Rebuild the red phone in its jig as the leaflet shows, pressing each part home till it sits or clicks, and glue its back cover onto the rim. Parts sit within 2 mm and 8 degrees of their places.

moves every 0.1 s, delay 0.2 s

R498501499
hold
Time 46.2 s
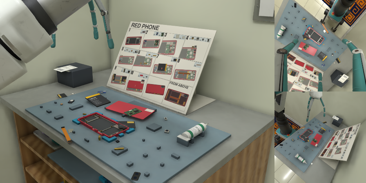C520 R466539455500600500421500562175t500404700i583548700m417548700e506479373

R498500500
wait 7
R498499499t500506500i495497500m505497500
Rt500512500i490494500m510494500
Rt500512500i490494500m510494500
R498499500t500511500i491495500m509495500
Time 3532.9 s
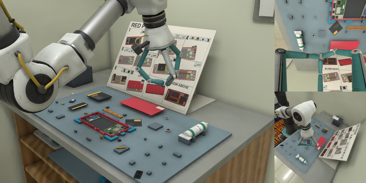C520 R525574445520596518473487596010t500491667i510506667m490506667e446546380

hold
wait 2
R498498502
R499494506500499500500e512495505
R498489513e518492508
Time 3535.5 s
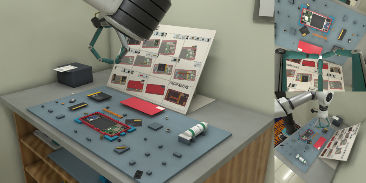C520 R485565472506599509444496583010t500491667i510506667m490506667e502507377

R505513454497507503500e525451472
R507511451497510503500e521454469
R507510449497512503500e516458468
R507508450498513503500e512463468
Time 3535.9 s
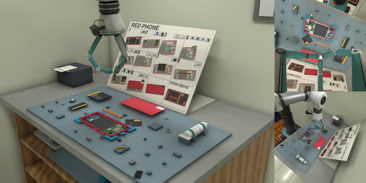C520 R485570459503600505446497584010t500491667i510506667m490506667e512489368

R505506453498514502500e509467470
R504504458498513502500e506473474
R502503463498512501500e504478477
R500502469498511501500e502484482
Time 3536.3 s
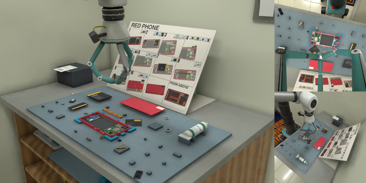C520 R488573443501600503459498591010t500491667i510506667m490506667e517476357

R499501476498509501500e501488488
R498501484499507501500e501490492
R499501490499504501500
hold
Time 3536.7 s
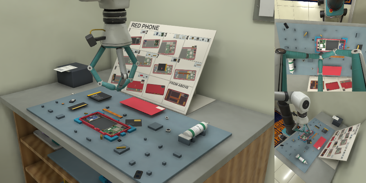C520 R489573432500600501471499596010t500491667i510506667m490506667e518470349

R498500498
hold
hold
R497507500t500504497m505498498
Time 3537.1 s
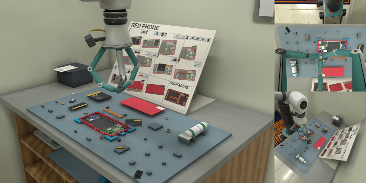C520 R489574429499600500475500597010t500491667i510506667m490506667e519468348

R495515499499500499500
R491531498498500499500
R488543498498500499500
R486552498497500499500
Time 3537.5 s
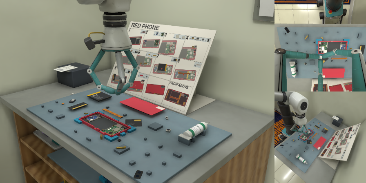C520 R489576429500600499475501597010t500491667i510507667m490507668e519469349

R485554498e494528524
R487549497498500499500e494524522
R489541497
R493530498499500499500
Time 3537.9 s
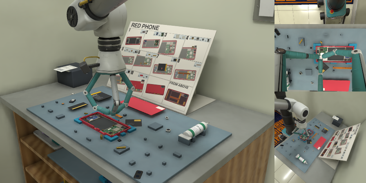C520 R485593428500600496475504597010t500491667i510507667m490507668e517477355

R496520499
R498511500
hold
Rt500503499m505497497
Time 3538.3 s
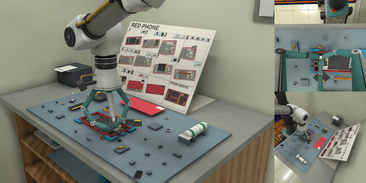C520 R483602428501600495475506597010t500491667i510507667m490507668e516483359

hold
hold
hold
hold
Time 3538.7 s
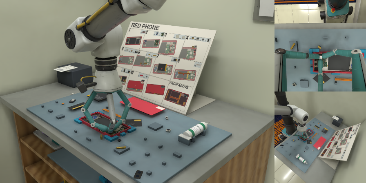C520 R483603428501600495475505597010t500491667i510507667m490507668e515484360

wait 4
R499501500500499500500
R499502500500497500500
R499504500
R499504500
R499504500
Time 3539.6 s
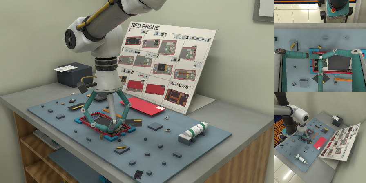C520 R483603428501600495473505596010t500491667i510507667m490507668e515484360

Rt500502499i496497497
Rt500501499i499499499m502499499
Rt500499500i500501500m499500500
Rt500499500i501501500m498501500
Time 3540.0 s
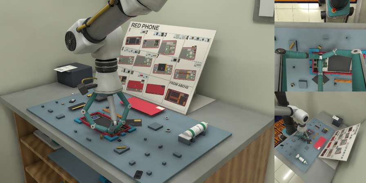C520 R483604428501600495472505596010t500491667i510506667m490506668e515484360

Rt500498500i502502500
Rt500498500i502501500m498502500
hold
Rt500499500
hold
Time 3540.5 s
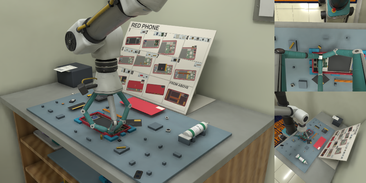C520 R483604428501600495472505596014t500488667i512508668m488508667e515484360

Ri499500500m499500501
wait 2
R498499499
R498497499t500498500i502501500m496502501
R499493499t500495500i503501500m495502500
R499491500m498501499
R498492500i502500500
Rm501499500
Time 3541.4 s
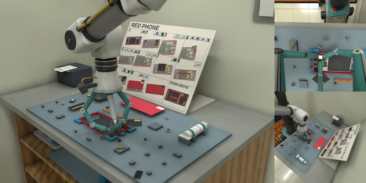C520 R483603428501600495472505596020t500485667i513509668m484509668e515484360

Rm501499500
hold
hold
R498500502503500500500t500494500i505503500m495503500
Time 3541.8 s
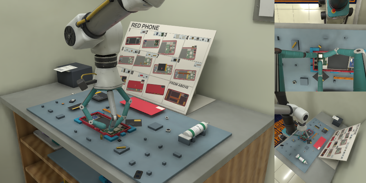C520 R483601428501600495472505596022t500483667i515509668m485509668e516483359

R498500504506500501500t500491500i508504500m492504500
R497501508512500503500
R496501510516500505500m497502500
R495500511518500505500
R496499511517500504500
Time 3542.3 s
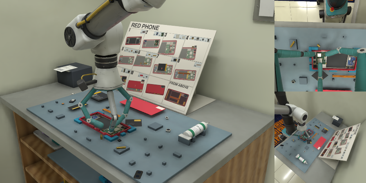C520 R483601430500600501472499596038t500474667i522513668m478512668e516483356

R496500508513500503500
R497501506509500502500
R498504503
R498507501
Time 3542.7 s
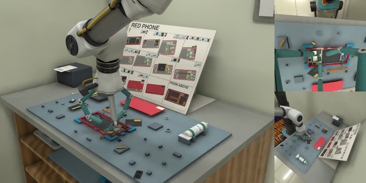C520 R481601435495598519473480594040t500474667i523513668m477513668e515484347

R498510500
R498511500
R498511500
R498512500t500499502
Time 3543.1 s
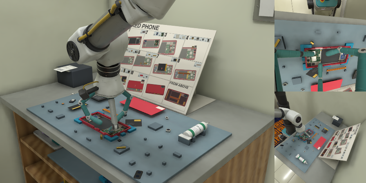C520 R481602436494597523473476593040t500474667i523513668m477513668e514485345

Rt500497504
Rt500496505
Rt500495506
Rt500494507
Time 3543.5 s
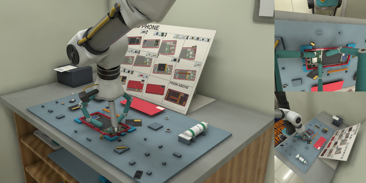C520 R482604435494597523473477593038t500477663i523513668m477513668e514486346

R497509501501500501500t500493508
hold
Rt500492509
hold
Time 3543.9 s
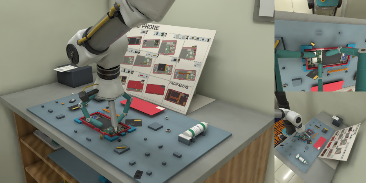C520 R482604435494597523473477593038t500477664i523513668m477513668e514486346

Rt500491508
hold
R497507501
R497499501e502495502
R496491496501501501500t500497503i498499499m501499499
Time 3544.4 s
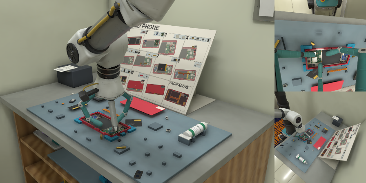C520 R482603435494597522473477593038t500477665i523513668m477513668e514486346

R494485487501504501500t500503499i495497498m505497498
R491485474501507500500t500506496i494497498m506497498
R488488464501510500500t500506497m505497498
R488495464500511500500t500499501i502501501m498501501
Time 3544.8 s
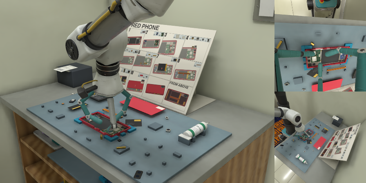C520 R481600434494597523475476594033t500476667i519511666m480511666e515484344

R490499472500509500500i503502502m497502502
R493500482500506500500
hold
hold
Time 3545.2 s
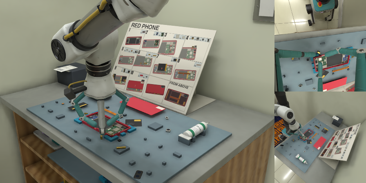C520 R478598423497597524486476596033t500477667i520511667m480511667e513483333

hold
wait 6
R499502499
hold
hold
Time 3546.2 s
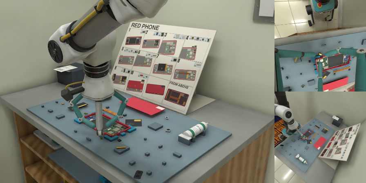C520 R478598421497597524488476596034t500477667i520512668m480512667e513483331

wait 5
R498502506
R497504513500501500500
R497505521
R496506525
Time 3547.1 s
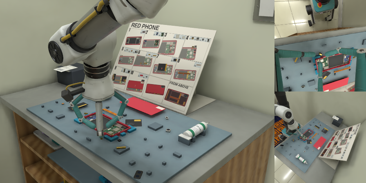C520 R478598422497597524488476596034t500477667i520512668m480512667e513483331

R497505522500501499500
R497504517
R498505509
R498506503500501500500
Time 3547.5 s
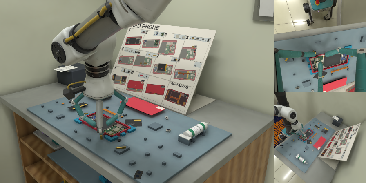C520 R477600429497597524489476596034t500477667i520512668m480512667e513486338

R498507500
R498506499
R498504497
R499502494
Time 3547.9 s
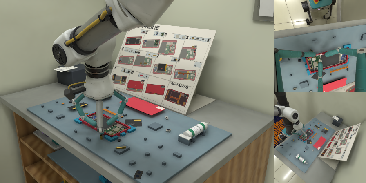C520 R477601431498597524490476597034t500477667i520512668m480512667e513488341

R499501490
R499501488t500499501
R500501488
R500501488
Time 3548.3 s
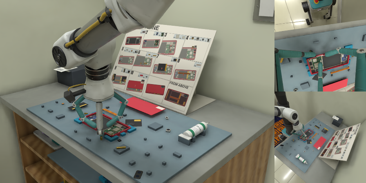C520 R477602430498597524490476597033t500477667i520512668m480512667e513488340

R500501488t500498501
R499501488e501494494
R499501489
R499501491t500497501
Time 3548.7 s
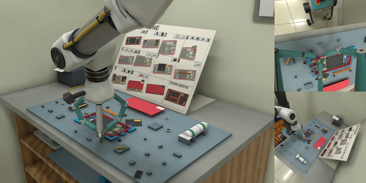C520 R477602426498597524490476597033t500478667i520512668m480512667e513487336

hold
R499500498t500498501
hold
hold
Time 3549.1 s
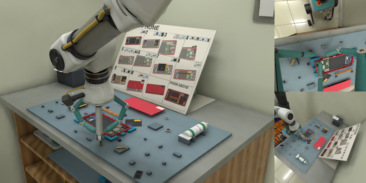C520 R478602423498597524490476597034t500476667i520512668m480512667e513486334

hold
hold
R499493500t500497500i503501500m497501500
R498487499500502500500
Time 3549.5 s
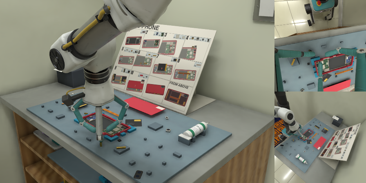C520 R478602423498597524490476597034t500476668i520512668m480512667e513485334

R498487498499511500500i502501500
R497493496497520501500t500500499
R497498495496529501500
R497499495496533501500t500501500
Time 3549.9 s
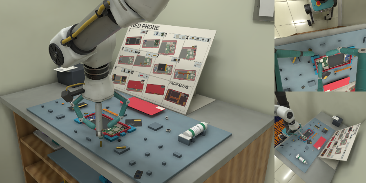C520 R478599423498597524493476597040t500473668i523513668m477513667e513484333

R497500493496535501500e498509507
R497500493497535500500e498509507
R497501494498535499500e498510507
R497501495499536498500e497512507
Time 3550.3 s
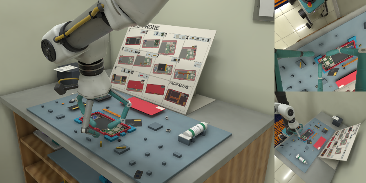C520 R478598421504598519527481594040t500474668i523513668m477513667e512487334

R497501494499536498500
R498500494500536498500
R497501494500535498500
R498501494501535497500
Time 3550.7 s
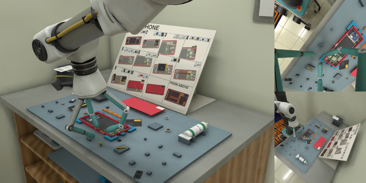C520 R478598418512598514563482576040t500474668i523513668m477513667e511491336

R497501493502535496500
R497501494502534496500e495513506
R498501495502529496500e496511506
R498500496502524496500e497509506
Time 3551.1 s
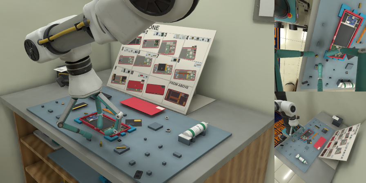C520 R478598416519598508587479545040t500474668i523513668m477513667e509497337

R498501497502517497500e498506504
R498500497501512498500
R499500499501507499500
hold
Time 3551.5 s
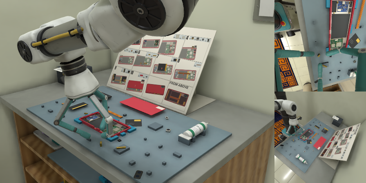C520 R478598414525597504595475516040t500474668i523513668m477513667e507501339

R498501500
hold
hold
hold
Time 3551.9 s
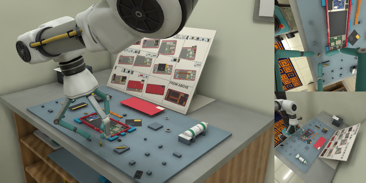C520 R478598414526597503596474510040t500474668i523513668m477513667e507501339

hold
R506503499500501500500
R513504498500503500500
R518506497
R516505497500503499500
R510506497500502499500
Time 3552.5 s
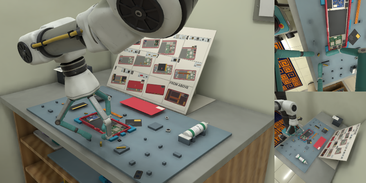C520 R480599414526597503596474509040t500474668i523513668m477513667e507501338

R504505499
R500506500
R499505500
R499504500
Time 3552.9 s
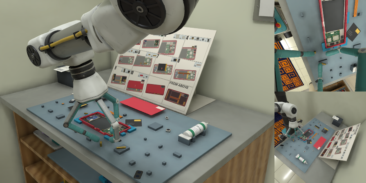C520 R485600413526597502596474506040t500474668i523513668m477513667e507500337

R500502499
R501501499
R502500500
R502500500
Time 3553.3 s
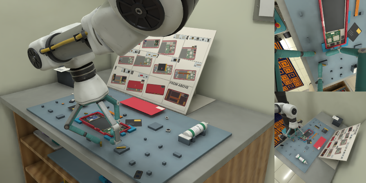C520 R485602413526596502596474506040t500474668i523513668m477513667e507500337

R502499500
R502499500
R502499500
hold
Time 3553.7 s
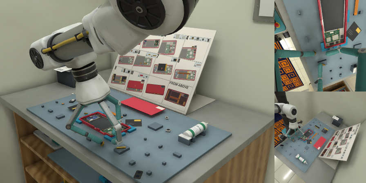C520 R486602413526596502596474506040t500474668i523513668m477513667e507500336

R502500500
R502500500
R502500500
R502501500
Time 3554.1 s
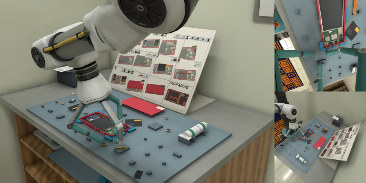C520 R487601413526596502596474506040t500474668i523513668m477513667e507499336

R502501500
R502501500
hold
R500500499
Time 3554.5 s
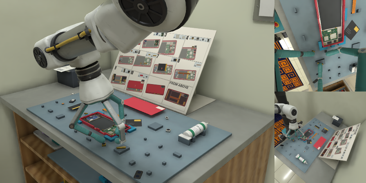C520 R488601413526596502596474506040t500474668i523513668m477513667e507499336

R500500499
R499498499
R499497500
hold
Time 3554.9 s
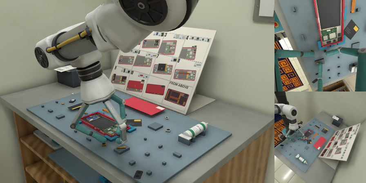C520 R489601413526596502596474506040t500474668i523513668m477513667e508499336

hold
hold
R497497500499498501500t500503500i497499500m502499500
R496495499498494503500t500505500i495498500m504498500
R493494499497487507500t500505500i496497500m504498500
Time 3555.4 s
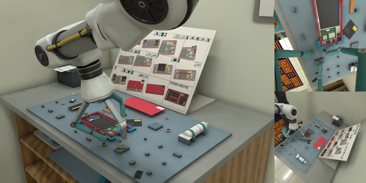C520 R489600413526596502596474506040t500474668i523513668m477513667e508498335

R490497499495479510500t500505500i496497500m504498500
R487499499495474513500t500505500i496497500m504498500e508482500
R487500499495472513500t500501500i499500500m501500500
R488500499496475513500t500503498i497498498m503498498
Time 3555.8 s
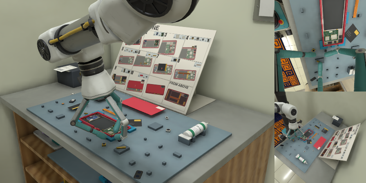C520 R487599413520598502596480519028t500480668i518510668m482510667e509496334

R489500499497478511500t500501500i499499500m502499500
R491500499498484508500t500502499i498499499m502499499
R494500499499489505500t500503499i496498499m504498499
R496500499500495503500t500500501i500500501m500500501
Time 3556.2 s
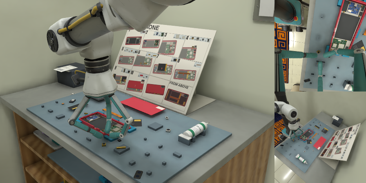C520 R482599413505600500588495547020t500484666i514508667m485509666e511491334

hold
Rt500498501
hold
hold
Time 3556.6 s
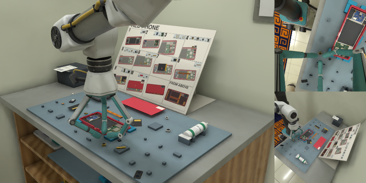C520 R481599413500600500583500555019t500484667i513507667m486508667e511490334

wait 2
R499506499
R498512499
R498516499
R498515500
R498513500
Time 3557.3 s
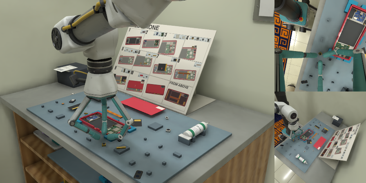C520 R481600412500600500584500555020t500483667i514508668m486508667e511490334

R498510500
R498507499
hold
hold
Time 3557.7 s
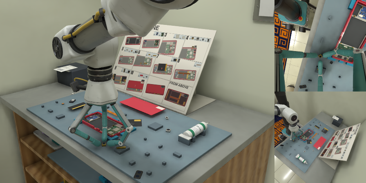C520 R481605412500600500584500555020t500483667i514508668m486508667e510492335

hold
Rt500503500i497499500m502498500
Rt500505500i495498500m504497500
Rt500505500i495497500
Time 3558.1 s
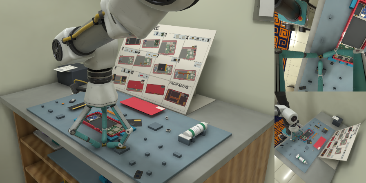C520 R481605412500600500583500555020t500484667i514508668m486508667e510493335

Rt500505500i496497500m504498500
Rt500505500i496497500m504498500
Rt500501500i499499500m501500500
Rt500502498i496498497m504498497
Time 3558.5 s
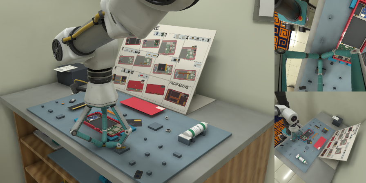C520 R481605412500600500583500555009t500490668i509505668m490506668e510493335

Rt500503497i495497496m505497496
hold
Ri495497497
hold
